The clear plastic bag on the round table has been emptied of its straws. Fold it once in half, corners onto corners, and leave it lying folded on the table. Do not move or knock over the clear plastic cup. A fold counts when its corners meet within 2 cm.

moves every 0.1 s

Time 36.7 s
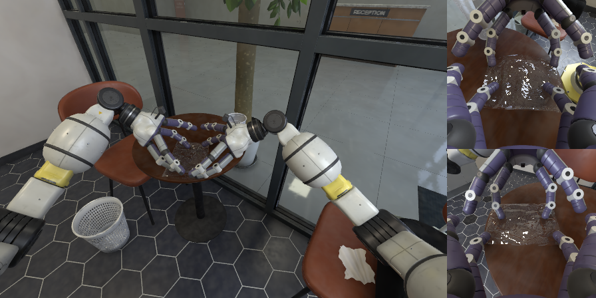C539 R478636409412547503504500600202t529347713i529657712m471601734r471399734e622641321 L464636411575566497496500400202t529642722i529354719m471424736r471574736e366624309

L501503501
L501500501
L501495501501500500500
L500487500501500501500m500501498r500504497
R500502500 L500480500m500501499r500504498
L499480500
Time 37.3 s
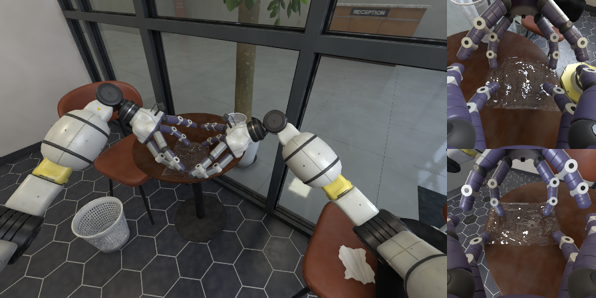C539 R478636409412547503504500600202t529347713i529657712m471601734r471399734e622641321 L464631411575566497496500400202t529642722i529354719m471425735r471574735e366622311

L499488501500500501500r500501500
hold
hold
R500500500 L500500500
hold
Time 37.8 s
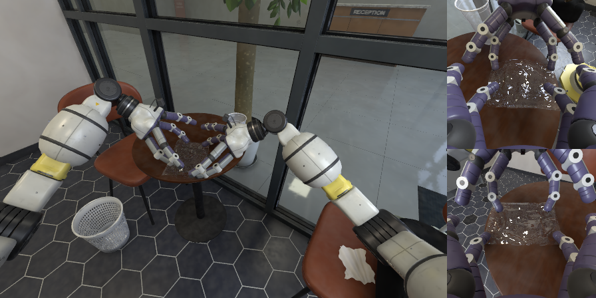C539 R478636408412547503504500600202t529347713i529657712m471601734r471399734e622641321 L463628411574567497496500400202t529642722i529354719m471424735r471575735e366620312

hold
hold
hold
R499499500 L493485500500500501500
R499496500 L486470500500500503500
R499490499500500499500 L482463501500500503500
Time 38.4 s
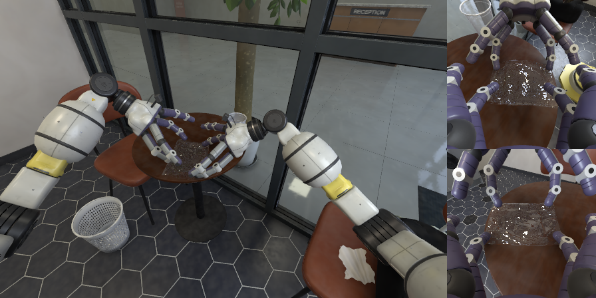C539 R478636408412547503504500600202t529347713i529657712m471601734r471399734e622641321 L462624411574568497496500400202t529642722i529354719m471424735r471575735e364616312

R500484499500500498500 L483470501500500503500
R500482500500500497500 L485481501
R501481499500500497500 L489486500500500502500
R504477497500500497500 L494492500
R510474494500500496500
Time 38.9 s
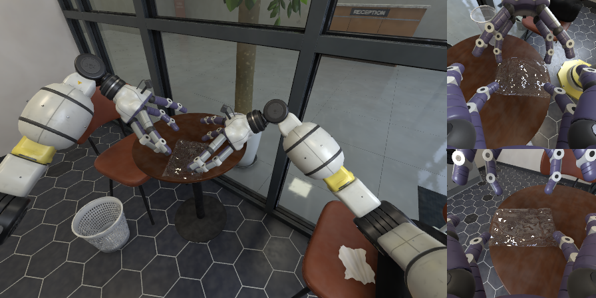C539 R479626408414551504504500600202t529347713i529657712m471601734r471399734e622635325 L454612411571571498496500400202t529642722i529354719m471424735r471575735e362609314

R517470491500500495500
R522466489500499494500
R526467487499499494500
R525470487499499494500
R520477490499499495500
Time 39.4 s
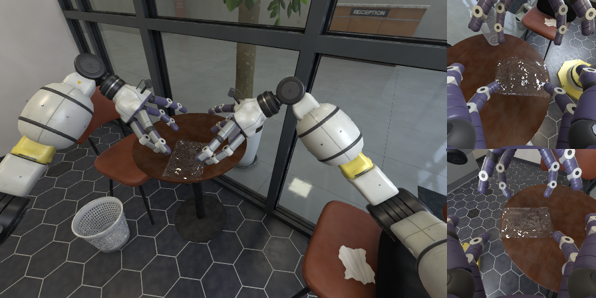C539 R490611402419559505506499600202t529347713i529657712m471601734r471399734e630625329 L454612411570571498496500400202t529642722i529354719m471424735r471575735e362609314

R513484493499498496500
R506493497
R503498499
hold
hold
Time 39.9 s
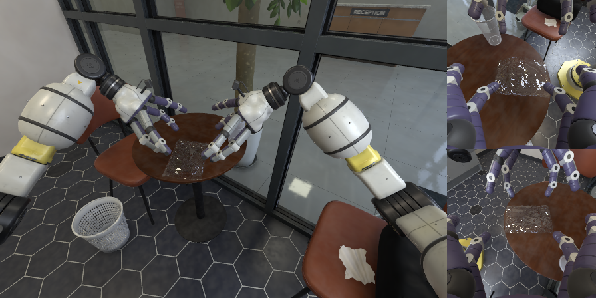C539 R494607400421562503504500600202t529347713i529657712m471601734r471399734e632621330 L454612411570571497496500400202t529642722i529354719m471424735r471575735e362609314

R501494498 L495494500
R504487496500500499500 L489487500
R508476493 L481476499
R510470491500500498500 L477470498
R511468491 L474467498e485474500
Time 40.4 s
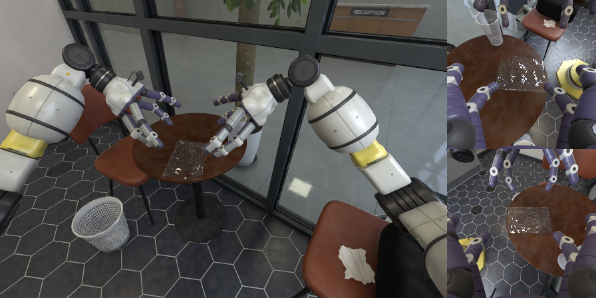C539 R497598398422562504505500600202t529347713i529657712m471601734r471399734e634616332 L447604410571571498496500400202t529642722i529354719m471424735r471575735e359604315

R511468491500499498500 L474468498e483472499
R509474493 L479474498e488477500
R507482495 L486483499
R503492498499500499500 L493493500
hold
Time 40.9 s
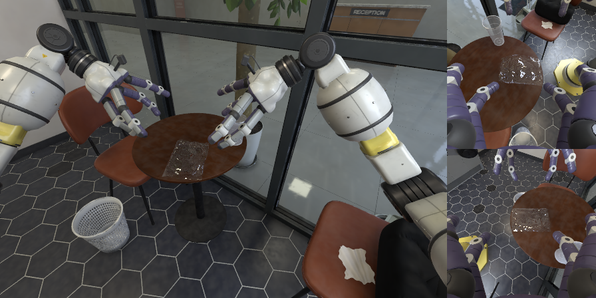C539 R501587394423564504504499600202t529347713i529657712m471601734r471399734e635609334 L438593410570571498496500400202t529642722i529354719m471424735r471575735e353595314

hold
L501500500
hold
hold
hold
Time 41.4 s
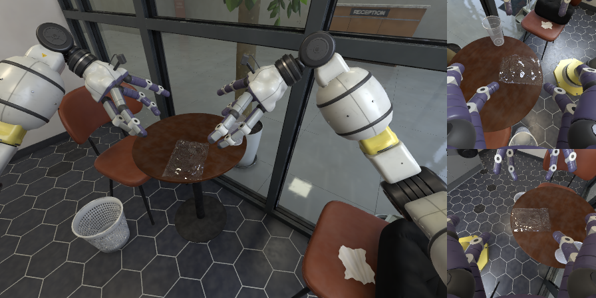C539 R501587394424564503504500600202t529347713i529657712m471601734r471399734e635609334 L438592410570571497496500400202t529642722i529354719m471424735r471575735e353594314

hold
hold
hold
hold
hold
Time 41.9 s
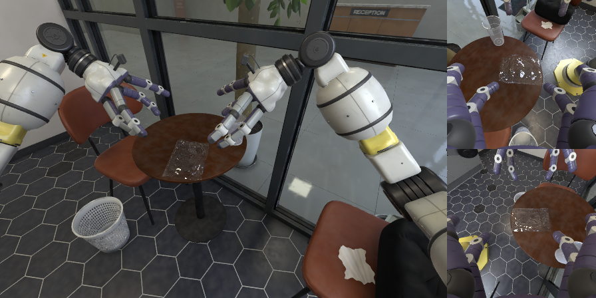C539 R501587394423564503504500600202t529347713i529657712m471601734r471399734e635609334 L438592410570571497496500400202t529642722i529354719m471424735r471575735e353594314

hold
hold
hold
hold
hold
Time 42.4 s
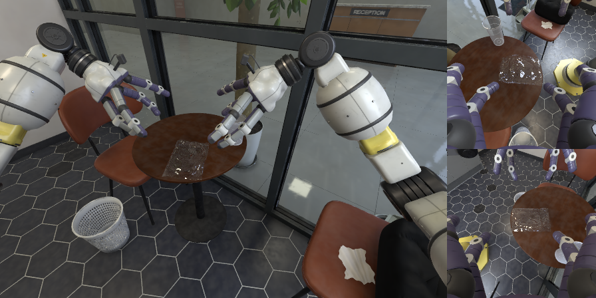C539 R501587394423564503504500600202t529347713i529657712m471601734r471399734e635609334 L438592410570571497496500400202t529642722i529354719m471424735r471575735e353594314

done
